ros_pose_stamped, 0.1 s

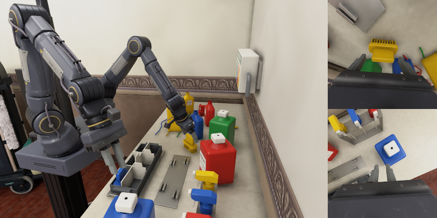R 438 -341 252, 35 -13 -93, -35 -94 0, 20. L 553 183 81, 29 27 -92, -68 73 0, 95. Base. Camera 707 -747 593, -28 89 -35, 96 28 -4
right_pose: {position: {x: 0.4383, y: -0.3412, z: 0.2520}, orientation: {x: 0.966, y: -0.174, z: 0.188, w: 0.034}}
right_gripper: {position: 0.0205}
left_pose: {position: {x: 0.5532, y: 0.1831, z: 0.0813}, orientation: {x: -0.359, y: 0.911, z: 0.075, w: 0.189}}
left_gripper: {position: 0.0954}
base: {forward: 0.0000, left: 0.0000, turn_left: 0.000}

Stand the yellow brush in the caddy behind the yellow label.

right_pose: {position: {x: 0.4382, y: -0.3412, z: 0.2520}, orientation: {x: 0.966, y: -0.174, z: 0.188, w: 0.034}}
left_pose: {position: {x: 0.5533, y: 0.1839, z: 0.0776}, orientation: {x: -0.359, y: 0.911, z: 0.076, w: 0.189}}
base: {forward: -0.0002, left: 0.0000, turn_left: 0.000}
